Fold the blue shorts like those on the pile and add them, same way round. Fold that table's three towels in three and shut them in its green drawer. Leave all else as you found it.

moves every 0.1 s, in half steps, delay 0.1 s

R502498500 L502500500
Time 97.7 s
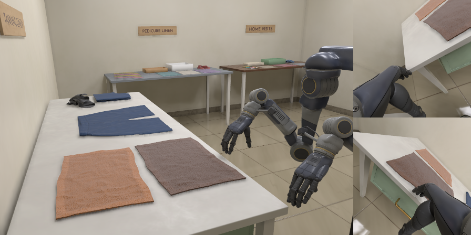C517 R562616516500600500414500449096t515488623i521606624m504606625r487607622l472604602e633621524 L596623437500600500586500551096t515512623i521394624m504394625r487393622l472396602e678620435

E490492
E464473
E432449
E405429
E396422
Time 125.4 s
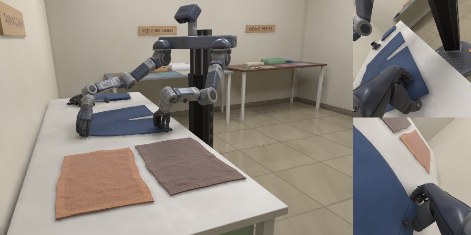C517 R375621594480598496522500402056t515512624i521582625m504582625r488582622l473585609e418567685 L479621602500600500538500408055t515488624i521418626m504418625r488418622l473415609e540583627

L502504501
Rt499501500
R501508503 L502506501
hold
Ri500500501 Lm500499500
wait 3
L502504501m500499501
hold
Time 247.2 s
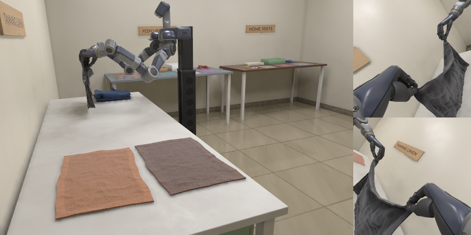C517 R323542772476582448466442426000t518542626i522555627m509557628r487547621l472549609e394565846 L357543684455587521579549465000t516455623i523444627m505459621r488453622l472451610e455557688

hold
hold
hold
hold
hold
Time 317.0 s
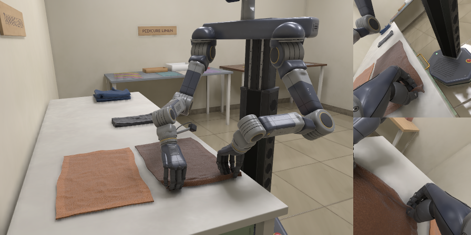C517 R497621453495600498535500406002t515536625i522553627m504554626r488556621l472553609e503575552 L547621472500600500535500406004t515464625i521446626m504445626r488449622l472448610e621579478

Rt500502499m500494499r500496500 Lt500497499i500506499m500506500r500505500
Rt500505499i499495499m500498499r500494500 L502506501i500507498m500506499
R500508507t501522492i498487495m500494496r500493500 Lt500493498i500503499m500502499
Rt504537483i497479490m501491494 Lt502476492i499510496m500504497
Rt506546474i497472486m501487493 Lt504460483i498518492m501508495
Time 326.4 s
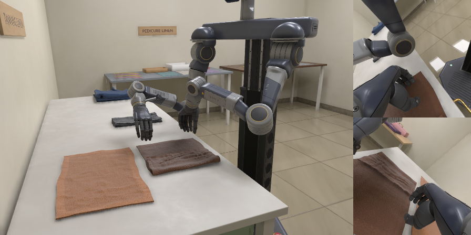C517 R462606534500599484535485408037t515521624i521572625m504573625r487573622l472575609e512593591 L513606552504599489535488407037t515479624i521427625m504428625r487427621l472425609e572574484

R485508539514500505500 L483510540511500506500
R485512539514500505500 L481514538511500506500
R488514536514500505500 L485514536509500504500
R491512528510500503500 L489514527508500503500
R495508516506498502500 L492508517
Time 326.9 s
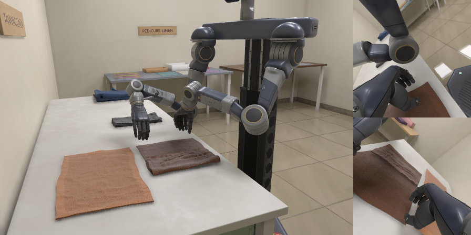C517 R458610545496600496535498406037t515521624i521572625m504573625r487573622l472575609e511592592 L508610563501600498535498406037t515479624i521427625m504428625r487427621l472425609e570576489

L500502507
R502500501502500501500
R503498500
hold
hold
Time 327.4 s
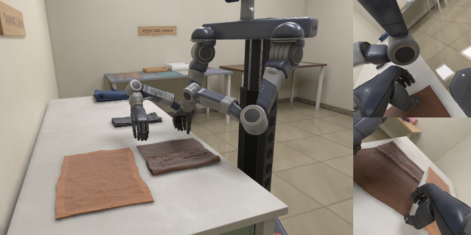C517 R457611546495600499536500407037t515521624i521572625m504573625r487573622l472575609e510592592 L507611565500600499535499406037t515479624i521427625m504428625r487427621l472425609e569577490

hold
R504498498
hold
hold
hold
R510516500 L510516493502500501500
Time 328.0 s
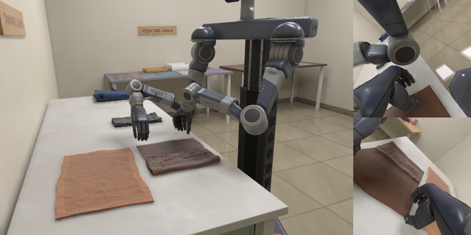C517 R457611546495600498536500407037t515521624i521572625m504573625r487573622l472575609e511592592 L507611565500600499535499406037t515479624i521427625m504428625r487427621l472425609e569577490

R517534500500502500500 L520536487e533516493
R514544501 L518544489
R509542502 L509540494
R504526501499500502500 L503526500
hold
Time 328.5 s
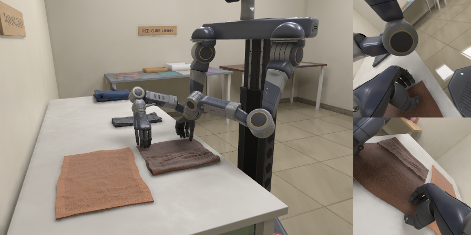C517 R460620546495600498535500406036t515521624i521572625m504573625r487573622l472575609e517594594 L510620563500600500535500406037t515479624i521427625m504428625r487427621l472425609e576580490

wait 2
L503500500
R500500500
R500502500 L503502500
R502502501 L503502500
R503502500 L503502500
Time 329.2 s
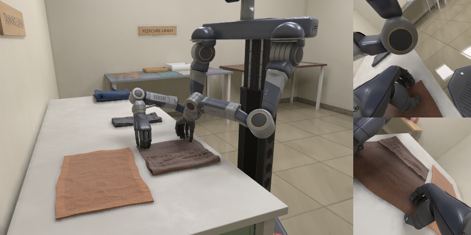C517 R459621546495600498535500406036t515521624i521572625m504573625r487573622l472575609e517594594 L510621563500600500535500406036t515479624i521427625m504428625r487427621l472425609e576580490

L502504501
R502504501
Ri500501500
R502502501 L503502500
hold
L503504500
Lt501500501
R503504500
Ri501501501m500499501
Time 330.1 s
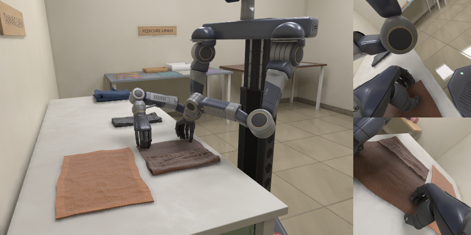C517 R459621546495600497535499406036t515521624i521572625m504572625r487573622l472575609e517594594 L510621563500600500535500406036t514478625i521427625m504428625r487427621l472425609e576580490

hold
Rm500500501 L502504501t502500500
R502504501
Rt500503500i500496500m500495500r500496500l500497500 Lt501494500i500503500m500504500r500504500l500504500
R503504500t500504500i500494500m500494500r500495500l500496500 L504504498i500504500m500505500r500505500l500505500
R504504498t500504500m500494499r500495500l500496500 L504504495i500504500m500505500l500505500
R504504495t500504500i500494499m500494499r500495500l500495500 L504504495t500493499i500504500m500505500r500505500l500505500
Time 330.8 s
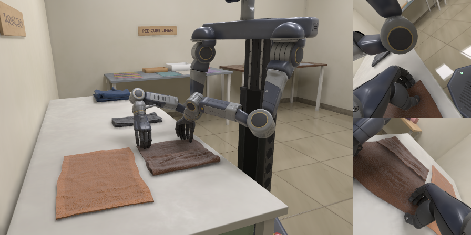C517 R460621545495600497535499406028t515524624i521567626m504567626r487569622l472571609e517594593 L510621562500600500535500406029t515475625i521431625m504432625r487432621l472430609e576581490

R504504495t500504500i500494500m500494500r500495500l500495500 L505504496t500494499i500504500m500505500r500505500l500505500
R504504495i500495500r500495500l500495500 L505504496t500494500i500504500m500505500r500505500l500505500
R504504495t500504500i500496500m500496500r500495500l500494500 L504502495i500504500m500505500r500505500l500505500
R504504495t500504500i500494500m500495500r500495500l500494500 L504504495t501496500i500504500m500505500r500505500l500505500
R504504495t500504500m500495500r500495500l500494500 L504504495t501495500i500504500m500506500r500505500l500505500
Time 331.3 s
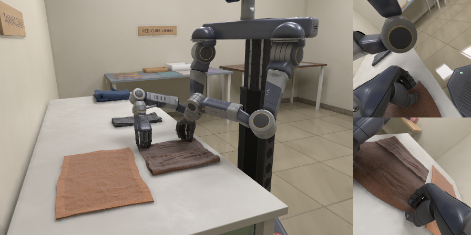C517 R460621543495600498535499406015t515530624i521560625m504559625r487561622l472563610e517594593 L511621561500600500535500406016t515469625i521437625m504439626r487439622l472437609e578581489

R504504495t500504500i500495500m500495500r500495500l500494500 L505504494t500495500i500504500m500506500r500505500l500505500
R504504495t500504500i500494500m500495500r500495500l500494500 L505504494t500495500i500504500m500506500r500505500l500505500
R504504495t500504500i500495500m500495500r500495500l500494500 L504504495t500495500i500504500m500506500r500505500l500505500
Rt499505500i500495500m500495500r500495500l501494500 L504504495t500495500i500505500m500506499r500505500l500505500
R503506500t499505500i500494499m500495500r500495500l501494500 Lt500495500i500505500m500507499r500505500l500505500
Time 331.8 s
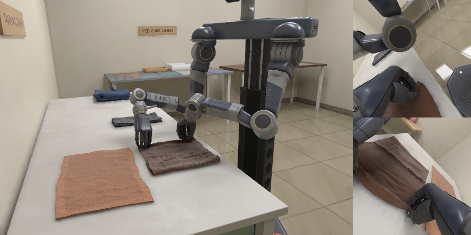C517 R461621542495600498535500406004t515534625i521553626m504552626r487554622l472554610e517594593 L511621559499600500535500406004t515463625i521442626m504446627r487447622l472445609e579581489

Rt500506500i500494499m500495500r500495500 Lt500494500i500505500m500503499r500505500l501505500
Rt500503499i500497499m500499499r500495500 Lt500498499i500507499r500505500l501505500
R502506501t501520493i499489496m500494497 Li500508499
Rt504536483i498481491m501490494 Lt501496499i500506499m501505498
R502504501t506546474i497475487m501487493 Lt502478493i499510496m501508496
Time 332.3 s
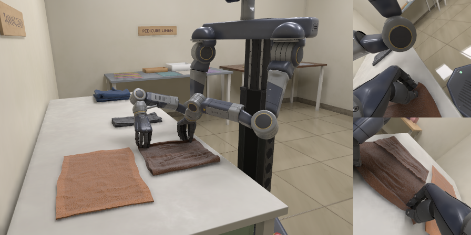C517 R461621542495600498535500406000t516535625i521550625m504549625r487547622l473549610e517594593 L511621559500600500535501406003t514464625i521446627m503446627r487452622l473451609e579581489

Lt504463483i498518491m501512494
Lt507452473i498524487m502516492
hold
Lm504516492
L504504501
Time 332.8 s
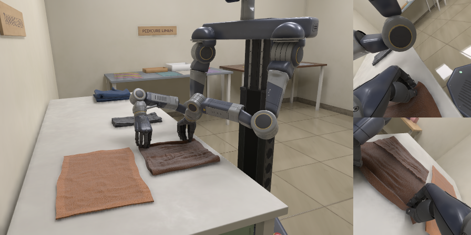C517 R461621542495600498535500406000t516536625i521550626m504549625r487547622l473549610e517594593 L511621559499600500535500406000t514460625i521444627m501447627r487452622l473452609e579581488

R503502500 L504502501
R503494500 L504494501t507456474
R503484500 L504484498
R502468494 L505470496
R503456492500500500500 L505460494t507456474i498528486
R506456489 L506460492
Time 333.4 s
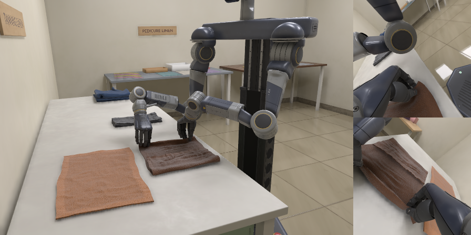C517 R461616541495600498535500406000t516537625i521551626m504549625r487547622l473549610e515593592 L512616558500600500535500406000t514459625i521444627m500447627r487452622l473452609e578580487

R505458486 L508460489
R508458483 L509462484503498500500
R507460480502500501500 L509464482
R509462474504500501500 L511464478504500501500m505517491
R512464471 L512466474
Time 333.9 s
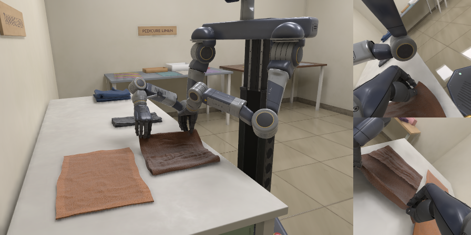C517 R462605537495600499535501406000t516537625i521551626m504549625r487547622l473549610e509592590 L513606554499600502536502407000t515459625i522444627m500447627r487452622l473452609e579579484

R511466468503500502500 L515470471504500501500
R513470467503500502500 L516474469504500501500
R514474465506500502500 L514478468508500503500
R513478462508500503500 L515480466510500503500e534504488
R516482459508500503500 L518482463512500504500
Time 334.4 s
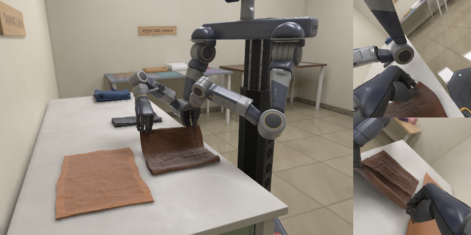C517 R466597528494600504535506407000t516537625i521551626m504549625r487547622l473549610e504589585 L516598546497600508535508407000t515459625i522444627m501446627r487452622l473452609e586579481

R517482458508500503500 L517484460512500504500
R514484458509500504500 L517486460512500504500
R515488456509500504500 L517490460512500504500
R515494456508500503500 L517494460510500503500
R517498458508500503500 L519500462510500503500
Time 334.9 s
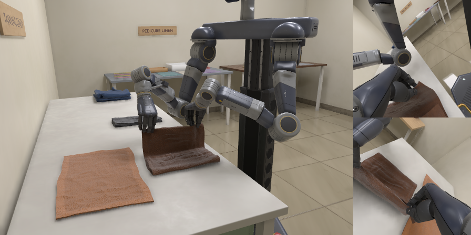C517 R470593517491599512535515407000t516537625i521551626m504549625r487547622l473549610e499586579 L520595535493598519535521409000t515459625i522444627m501446627r487452622l473452609e597582482

R516502459509500504500 L517504460512500504500
R515504456508500506500 L517506460512500504500
R515508456509500504500 L517508460512500504500
R514510458508500503500 L517510460512500504500
R513512460508500503500t505543475 L517512460512500504500e525504507
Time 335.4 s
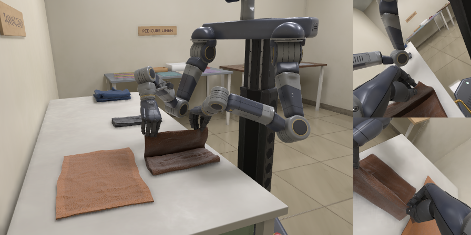C517 R474595505487597521535524409000t516537625i521551626m504549625r487547622l473549610e497582571 L524596524488595530534533412000t515458625i522444627m501446628r487452622l473452609e606586486

R515514461509500504500 L516514462512500504500
R513518462509500504500 L517518465512500504500
R512522464509500504500 L515522466513500502500
R511528466509500504500 L513528470513500502500
R511532468509500504500 L513532470512500504500
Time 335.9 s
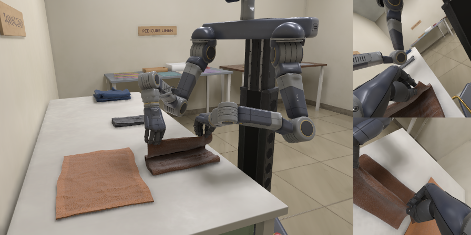C517 R477600495484594529534533412000t516537625i521551626m504549625r487547622l473549610e496578564 L528600514484589542532545416000t515458625i522443627m501446628r487452622l473452609e611587489

R509534474509500504500 L512534474514500505500
R506536479509500504500 L510536480515500504500
R503540482511500506500 L508538486515500504500
R502540487511500506500 L507540488514500505500
R502534491506500505500 L506534492512500504500
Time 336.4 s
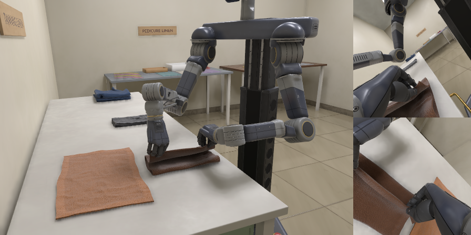C517 R479610489480590539532543416000t516537625i521551626m504549625r487547622l473549610e497576559 L530610509479582554529558424000t515458625i522443627m501446628r487451622l473452609e612589493

R501526496505500504500 L504526498509502502500
R499514502 L503514500
R498504503 L502506501
hold
hold
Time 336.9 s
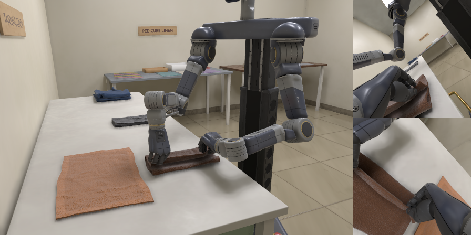C517 R480614488479588542531547417000t516537625i521551626m504549625r487547622l473549610e498576558 L530614507478578558528562427000t515458625i522443627m501446628r487451622l473452609e611589492

R499500502t505542477i497475487 Lt506458475l500499500
Rt503530485i498486493m501496496r499506501l498505501 Lt504471485i498519492m503509494r500495500l498494501
Rt500505497i500505499m500512500r500514501l497517501 Lt501498497i499497499m502494498r499482502l498485501
Rt499486500i501518500m500521500r499522500l499524500 Lt500518500i499485499m501486499r499481500l499478501
Rt499481500i504519500r500517500l501518499 Lt500522500i498482499m502484498r501486499l501481499
Rt499480501i503518499m500515500r501509499 Lt500524500i499486498m502486498r502492498
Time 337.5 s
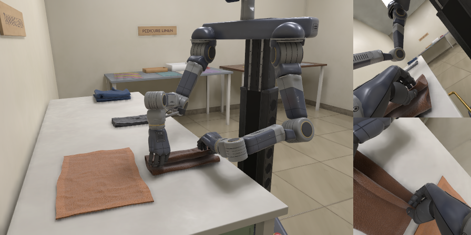C517 R480614487479588542531547417023t515529624i521566626m504567625r487567622l471571610e498576558 L530614508479578558528562427023t515470624i521431626m503433626r486433623l471431610e611589493

Rt500491500i501508499m500506500r501506499l501504499 Lt500510500i500495499m501493499r501494499l501494499
Rt500499500i500501499 Lt500502500i500501500m500498500
Ri499498500 Lm500501500
Lt500498500m500501500
hold
hold
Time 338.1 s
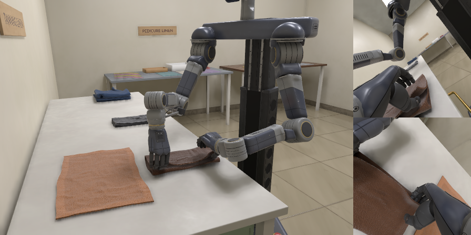C517 R480614488479588542531547417036t515521624i521572625m504573625r488572621l472575609e498576558 L530614508479579558528562427036t515479624i521428626m504427625r487427622l472425609e611589492

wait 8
R499498504
hold
hold
hold
hold
R503494492 L504494495497500500500
R506488485498500499500 L508488486496500499500
R511484476494500498500 L512484474494498498500
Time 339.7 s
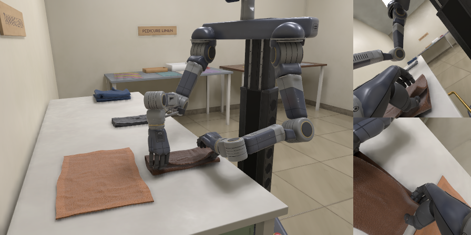C517 R480614487479588542531547417036t515521624i521572625m504573625r488572621l472575609e497575557 L530614507479579557528561426036t515479624i521428626m504427625r487427622l472425609e612588492

R515484466493500500500 L513484467491498498500
R517484465492500497500 L515484464490500497500e507486470
R515484464491500496500 L515482464488500496500
R513480467486500495500 L513480467480500493500
R511476468479500494500 L511478468473500489500
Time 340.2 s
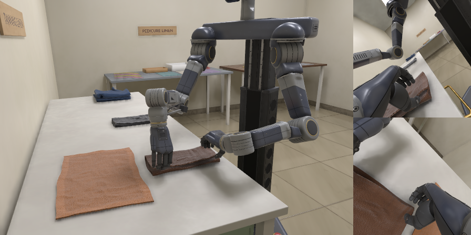C517 R483610477482592535532540414036t515521624i521572625m504573625r488572621l472575609e498572552 L534609496481585549530553421036t515479624i521428626m504427625r487427622l472425609e614585486

R509474469476500492500 L509474472471500488500
R506474472476500492500 L506470472470500490500
R505470471476500492500 L503468472468502489500
R503470472477500490500 L502468474471500488500
R501472478480500493500 L502474481477500490500
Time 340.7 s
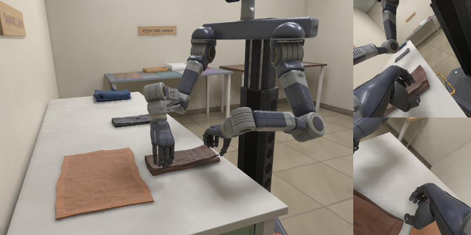C517 R486603467489598515535518408036t515521624i521572625m504573625r488572621l472575609e499572552 L536602487491597523534525409036t515479624i521428626m504427625r487427622l472425609e614579476

R500480487486500495500 L501480488484500495500
R499490494 L499488494490500497500
R500496500 L501496498
hold
hold
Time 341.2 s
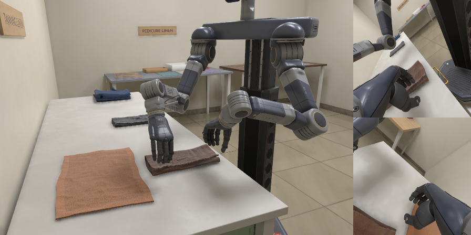C517 R486599464492599507535509407036t515521624i521572625m504573625r488572621l472575609e499572552 L537599483495599512535513407036t515479624i521428626m504427625r487427622l472425609e613577473

hold
hold
hold
L499500504
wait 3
B503500500
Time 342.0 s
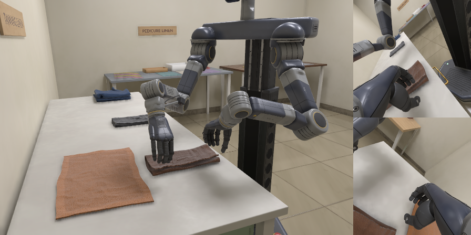C517 R486599464492599507535509407036t515521624i521572625m504573625r488572621l472575609e499572552 L536599484495599512535514407036t515479624i521428626m504427625r487427622l472425609e613577473

B510500502
B521501504
B532502505
R496502495500500500500 B541502506
B547502507
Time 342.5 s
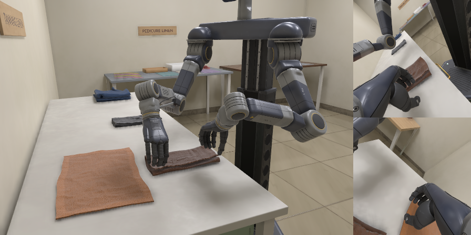C517 R479599453492599506536509407036t515521624i521572625m504573625r488572621l472575609e490572541 L529599473495599512536513408036t515479624i521428626m504427625r487427622l472425609e605577464

B549503508
B548503508
B545502508
B540502507
B532502505
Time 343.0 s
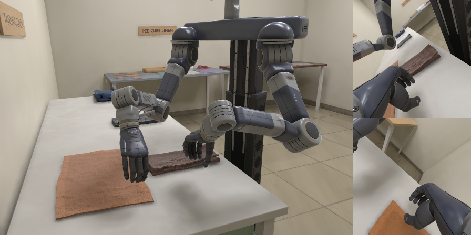C517 R466599430492599506539509408036t515521624i521572625m504573625r488572621l472575609e475572519 L515599452494599512539514409036t515479624i521428626m504427625r487427622l472425609e592577445

R501498506 B521501503
B510500502
hold
hold
hold
